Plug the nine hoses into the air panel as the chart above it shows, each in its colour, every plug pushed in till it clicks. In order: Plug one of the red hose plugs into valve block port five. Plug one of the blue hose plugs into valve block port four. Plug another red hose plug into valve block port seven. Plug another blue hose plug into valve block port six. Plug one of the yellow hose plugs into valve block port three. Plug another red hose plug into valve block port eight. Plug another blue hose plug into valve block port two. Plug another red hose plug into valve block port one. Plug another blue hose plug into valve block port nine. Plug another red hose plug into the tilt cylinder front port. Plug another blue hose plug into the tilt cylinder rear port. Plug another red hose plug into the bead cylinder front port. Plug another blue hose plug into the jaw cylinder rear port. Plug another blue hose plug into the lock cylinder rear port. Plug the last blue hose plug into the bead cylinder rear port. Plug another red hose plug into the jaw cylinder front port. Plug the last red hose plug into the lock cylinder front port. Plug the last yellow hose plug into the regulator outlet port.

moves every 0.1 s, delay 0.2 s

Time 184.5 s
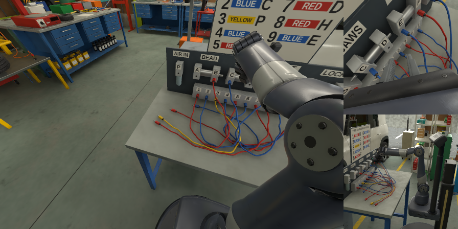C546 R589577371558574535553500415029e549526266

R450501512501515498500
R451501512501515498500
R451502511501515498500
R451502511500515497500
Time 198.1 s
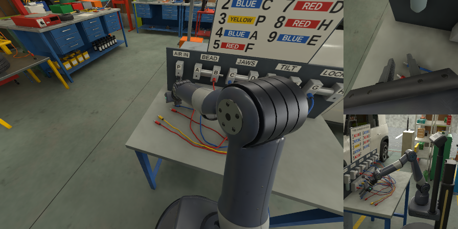C546 R504619393481576563595500530031e536533286

R500500499499480499500
R500500499499480499500
R501500500499481499500
R502500500499481499500
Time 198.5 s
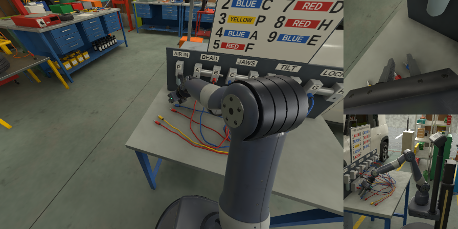C546 R504620393465578552583499556031e539535289

R502501499499481499500
R502501499499481499500
R501501499499481499500
R501500499499481498500
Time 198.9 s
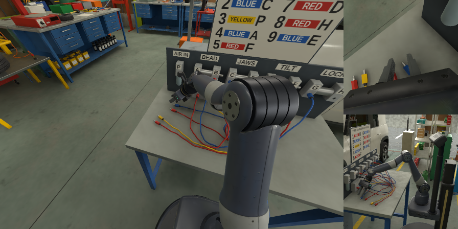C546 R505620393453579539563499577031e542538295

R501501499499481498500
R502501500499482498500
R502500500499483499500
R501500499500486499500
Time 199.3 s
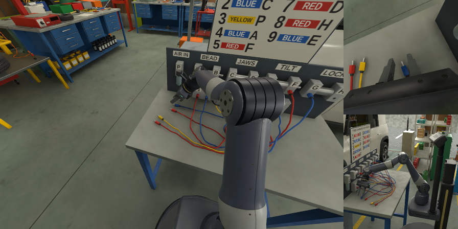C546 R505621393446581523538500592031e543543302

R501500499500491499500
R501499499500495500500
hold
hold
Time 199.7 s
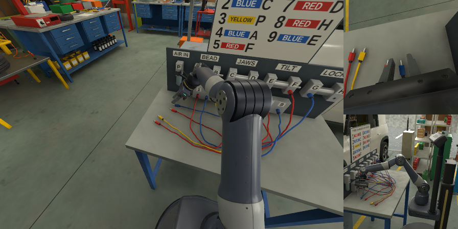C546 R505621394444582511519500598031e543547307

hold
R505501496500503500495
R510504494500506500500
R513508492500508500500
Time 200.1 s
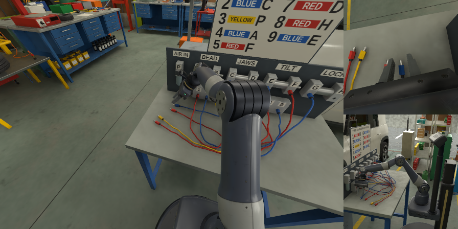C546 R505621394444582510517500599031e544548308

R513513492500508500500
R509514495500505500500
R504512498
R501507499
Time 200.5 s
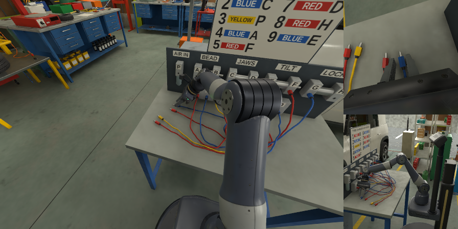C546 R510625391445582516527500596026e545544304

hold
hold
R500499499501500500473
hold
R500499499500500500500
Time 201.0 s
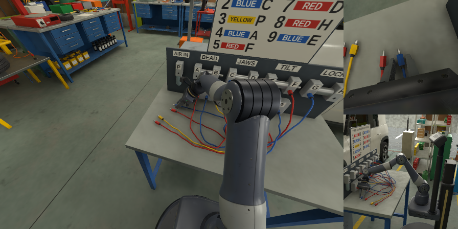C546 R511629391445582516529500596026e546545305

hold
hold
hold
hold
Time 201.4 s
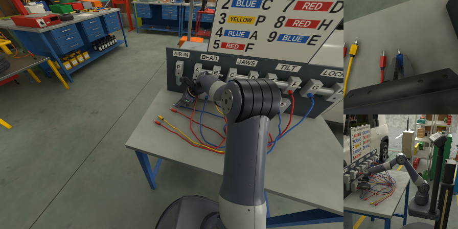C546 R510629391445582516528500596013e546545305

hold
R501491499
R501481498500501500500
R501468496500504500500
R500461494500508500500
R500460492500513500500
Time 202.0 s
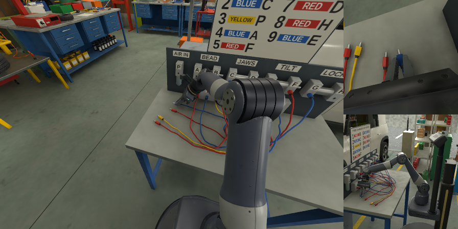C546 R511623390446582517530500595013e546544303

R500466490500516500500
R500468489500518500500
R500469489500518500500
R501470489500518500500
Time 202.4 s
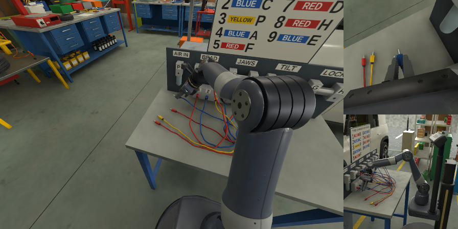C546 R510607387450582528549500587013e545536292

R502472490500518500500
R503474492500518500500
R503477493500518500500
R505479495500519500500
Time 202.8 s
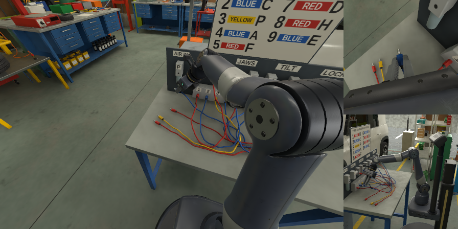C546 R511596384458582539568500573013e544530279

R506481497500519500500
R508484499500518499500
R509487500500518499500
R510489501500519500500
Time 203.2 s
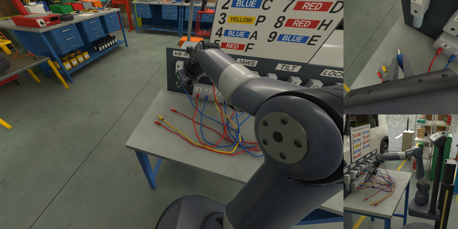C546 R512587382470582549586500551013e544527271

R511491503500519500500
R512493504500518500500
R513496505500518500500
R514496506500519500500
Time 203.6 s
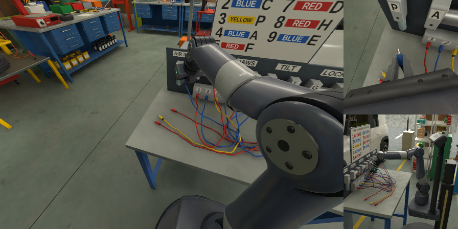C546 R516583383486582555597499526013e543526268

R513496506500519500500
R513496506500518500500
R514497507500518500500
R515503511500517500500
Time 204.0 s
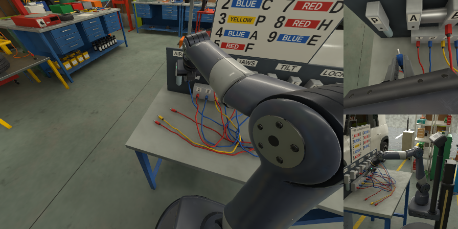C546 R522581386503582557600500495013e542527270

R515509516500515500500
R513515522500510500500
R511518522500505500500
R508516517
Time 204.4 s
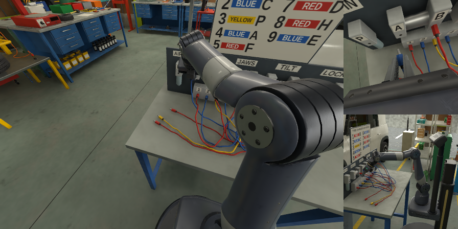C546 R528583391515582555596500473013e540529277

R505510511
R502505505
hold
R501499499500501500500
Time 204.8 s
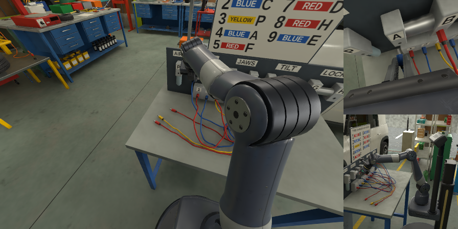C546 R531590399518582554595500469013e539533285

R501499499
hold
R501499499
R505498500
R508498501501501500500
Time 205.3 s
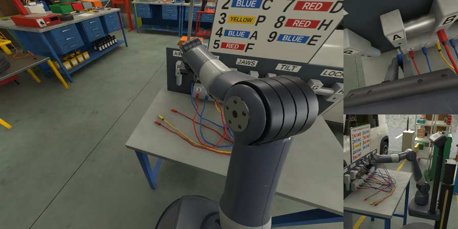C546 R531590399518582554595500468013e539533286

R507498503
R504499504
R503499506
R504499507
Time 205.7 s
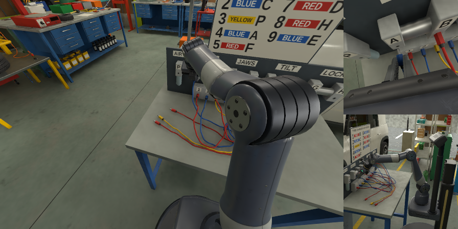C546 R533590400519582554595500468013e540533286

R504499508
R504499509
R504499510
R504499510
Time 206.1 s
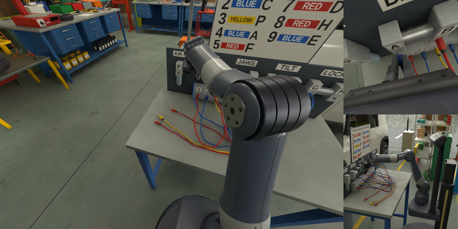C546 R535590403519582554595500468013e540535289

R504499508501500500500
R503499505
R501499501
R500499498
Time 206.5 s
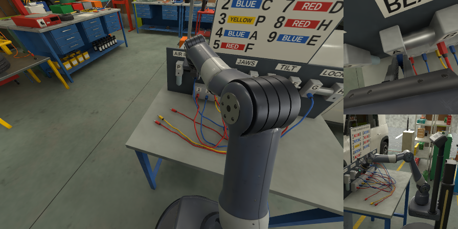C546 R535590406519583553595499468013e540536292

R500499497
hold
hold
R500499497500500500514
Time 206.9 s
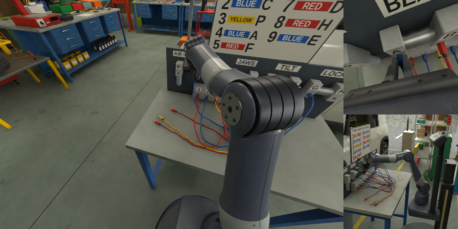C546 R535590405519582554595500468013e540535290

R500499497500500500513
hold
hold
R500496497
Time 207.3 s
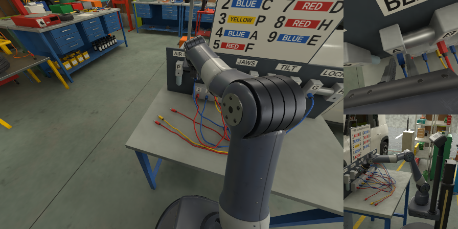C546 R535590404519582554595500468025e540535290

R499491493
R496481484
R491471475500498500500
R487470473500493500506
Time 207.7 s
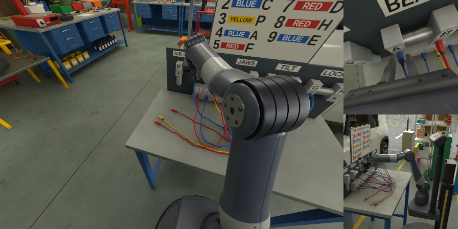C546 R534587402519582554595500468026e540535289

R485480477500487500500
R484492484500483500500
R485499489499482500500
R485502492499482500500
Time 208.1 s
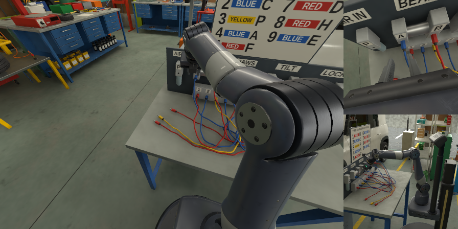C546 R528577393511582557598499481032e541530278

R486503493500482501500
R486503492500482501500
R486503492500482500500
R485504493500482500500
